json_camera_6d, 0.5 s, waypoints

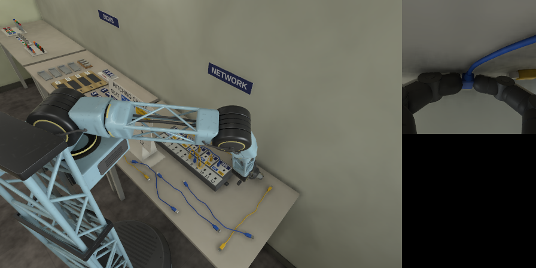R 309 207 1325, 39 10 91, -73 -58 38, 11, tips 0 -20 158, 30 124 158, 0 15 160, -30 119 162. Base. Camera 1050, 6 -72 -69
{"arm": {"position": [0.309, 0.207, 1.325], "rotation": [-0.566, 0.811, 0.149, -0.727, -0.575, 0.376], "gripper": 0.011, "thumb": [0.000, -0.020, 0.158], "index": [0.030, 0.124, 0.158], "middle": [0.000, 0.015, 0.160], "ring": [-0.030, 0.119, 0.162]}, "base": [0.000, 0.000, 0.000]}

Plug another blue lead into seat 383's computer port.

{"arm": {"position": [0.308, 0.182, 1.296], "rotation": [-0.623, 0.773, 0.118, -0.686, -0.613, 0.392], "gripper": 0.000, "thumb": [0.000, -0.005, 0.150], "index": [0.030, 0.114, 0.166], "middle": [0.000, -0.009, 0.146], "ring": [-0.030, 0.115, 0.166]}, "base": [0.000, 0.000, 0.000]}
